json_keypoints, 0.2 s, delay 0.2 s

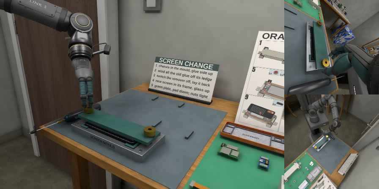R 406 46 76, 0 0 -100, -37 -93 0, 43, tips 13 11 104, 20 67 106, 5 66 106. Base. Camera 240 -469 286, 52 78 -34, 83 -55 2
{"arm": {"points": [405.4, 46.0, 196.1, 417.4, 75.4, 76.2, 394.5, 17.1, 76.0], "thumb": [13.2, 11.2, 104.3], "index": [20.0, 66.6, 106.1], "middle": [5.1, 66.4, 105.6]}, "base": [0.0, 0.0, 0.000]}

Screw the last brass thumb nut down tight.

{"arm": {"points": [380.8, 42.2, 242.6, 418.5, 81.1, 129.1, 391.9, 11.2, 121.3], "thumb": [12.7, 3.5, 104.6], "index": [20.2, 75.8, 105.2], "middle": [5.2, 75.6, 105.5]}}
